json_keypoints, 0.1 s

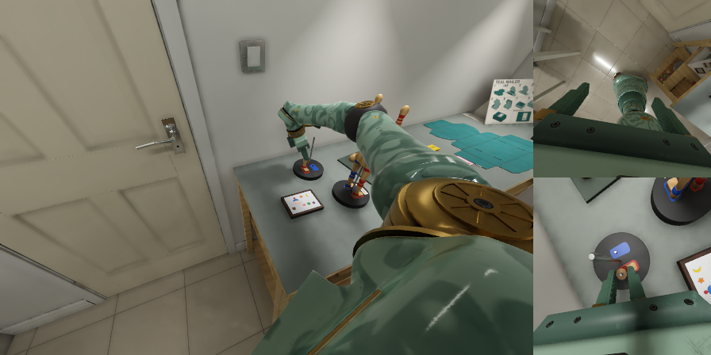R 465 -638 93, -24 -32 -92, -78 62 -1, 19. L 416 202 381, 0 0 -100, 0 -100 0, 110. Base. Head -46 42. Camera 134 -58 551, 52 -53 -67, -72 -70 0
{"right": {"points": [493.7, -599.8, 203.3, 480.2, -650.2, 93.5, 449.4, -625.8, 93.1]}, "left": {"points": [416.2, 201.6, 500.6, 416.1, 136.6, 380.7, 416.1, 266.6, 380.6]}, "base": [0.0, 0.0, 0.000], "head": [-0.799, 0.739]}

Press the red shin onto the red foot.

{"right": {"points": [492.9, -602.0, 192.1, 471.6, -645.7, 81.9, 455.8, -633.2, 81.9]}, "left": {"points": [417.9, 199.5, 500.4, 417.6, 134.7, 380.3, 417.6, 264.7, 380.5]}, "base": [-0.1, -0.1, 0.000]}
